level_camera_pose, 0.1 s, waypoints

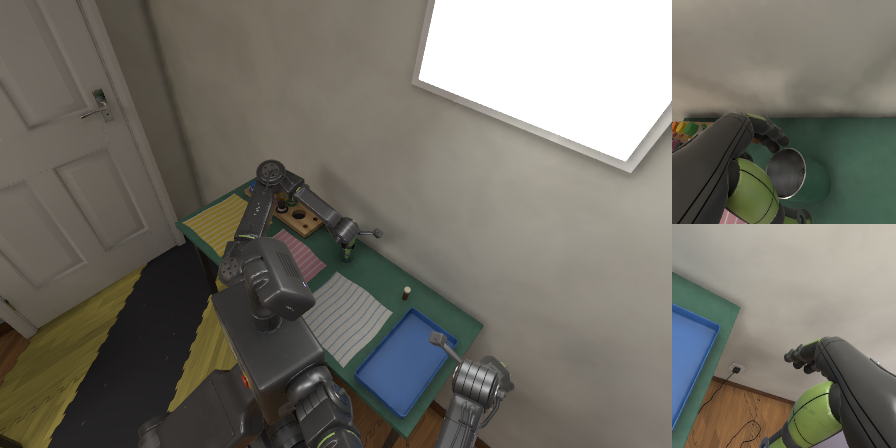R 346 821 307, 0 100 0, 83 0 56, 96, tips 15 -12 123, 21 106 124, 4 106 125, -13 107 122, -28 104 102. L 89 1007 861, 0 100 0, -3 0 -100, 73, tips 14 -2 124, 24 -91 125, 7 -90 125, -10 -40 66, -21 -39 59. Base. Camera 1076, 3 72 69, 100 -5 0
R586705327500600500583500556096t500500500i500500500m500500500r500500500l500500500 L522752465500600500497500400073t500500500i500500500m500500500r500500500l500500500 B500500500

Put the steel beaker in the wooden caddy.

L522752465500600501497501400073
